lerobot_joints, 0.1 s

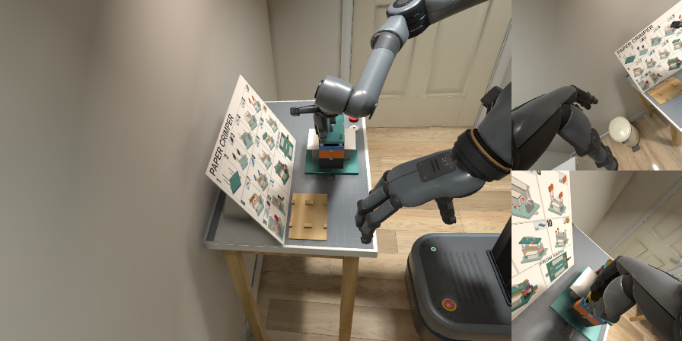R joints 68 17 -74 74 53 -115 153, 590 -43 944, 1 0 -100, 6 -100 0, 17, tips 15 28 123, 25 60 124, 6 61 124, -14 42 57. L joints -26 88 38 105 -92 67 -172, 478 427 1159, 0 0 -100, -100 -1 0, 96, tips 17 13 122, 29 -106 123, 6 -107 125, -18 -107 121. Torso joints 727. Base. Camera 604 778 1609, 17 -70 -69, -99 -10 -14
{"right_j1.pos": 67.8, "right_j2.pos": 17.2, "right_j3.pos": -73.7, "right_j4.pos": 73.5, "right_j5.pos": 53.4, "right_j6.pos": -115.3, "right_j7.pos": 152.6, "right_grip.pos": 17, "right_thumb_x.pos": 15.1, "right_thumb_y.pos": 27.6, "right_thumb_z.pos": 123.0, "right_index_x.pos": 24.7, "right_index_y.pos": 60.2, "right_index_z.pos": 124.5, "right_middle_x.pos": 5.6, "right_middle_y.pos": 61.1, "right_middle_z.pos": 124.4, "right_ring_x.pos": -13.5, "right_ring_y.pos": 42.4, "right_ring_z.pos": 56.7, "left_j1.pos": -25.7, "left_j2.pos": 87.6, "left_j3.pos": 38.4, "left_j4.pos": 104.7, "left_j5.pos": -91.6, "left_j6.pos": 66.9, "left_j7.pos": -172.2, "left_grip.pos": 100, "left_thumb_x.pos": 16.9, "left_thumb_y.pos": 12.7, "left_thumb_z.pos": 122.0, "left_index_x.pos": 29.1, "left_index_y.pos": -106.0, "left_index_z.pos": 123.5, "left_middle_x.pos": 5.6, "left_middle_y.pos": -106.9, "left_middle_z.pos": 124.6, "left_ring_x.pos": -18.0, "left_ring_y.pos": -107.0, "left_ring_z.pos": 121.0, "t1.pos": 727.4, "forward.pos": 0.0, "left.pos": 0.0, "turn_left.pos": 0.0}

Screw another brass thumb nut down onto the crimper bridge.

{"right_j1.pos": 67.9, "right_j2.pos": 16.9, "right_j3.pos": -73.8, "right_j4.pos": 73.0, "right_j5.pos": 53.5, "right_j6.pos": -115.2, "right_j7.pos": 152.3, "right_grip.pos": 20, "right_thumb_x.pos": 15.1, "right_thumb_y.pos": 25.4, "right_thumb_z.pos": 123.1, "right_index_x.pos": 24.7, "right_index_y.pos": 61.3, "right_index_z.pos": 124.5, "right_middle_x.pos": 5.6, "right_middle_y.pos": 62.2, "right_middle_z.pos": 124.4, "right_ring_x.pos": -13.3, "right_ring_y.pos": 41.7, "right_ring_z.pos": 57.1, "left_j1.pos": -25.7, "left_j2.pos": 87.7, "left_j3.pos": 38.2, "left_j4.pos": 104.6, "left_j5.pos": -91.5, "left_j6.pos": 66.8, "left_j7.pos": -172.2, "left_grip.pos": 100, "left_thumb_x.pos": 16.8, "left_thumb_y.pos": 12.7, "left_thumb_z.pos": 122.0, "left_index_x.pos": 29.1, "left_index_y.pos": -106.0, "left_index_z.pos": 123.5, "left_middle_x.pos": 5.6, "left_middle_y.pos": -106.9, "left_middle_z.pos": 124.6, "left_ring_x.pos": -18.0, "left_ring_y.pos": -107.0, "left_ring_z.pos": 121.0, "t1.pos": 727.3, "forward.pos": 0.1, "left.pos": 0.0, "turn_left.pos": 0.0}
